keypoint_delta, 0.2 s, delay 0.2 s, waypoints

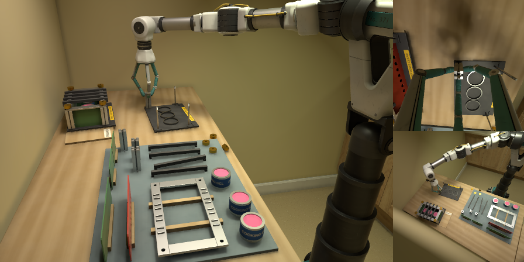R -216 445 1267, 0 100 0, 98 0 -20, 23, tips 0 -18 199, 17 9 199, -14 8 199. Base. Camera 521, 0 44 90, 100 -1 0

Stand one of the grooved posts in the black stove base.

R500502500495499501505499499t500497500i502502500m497501500 B500500500
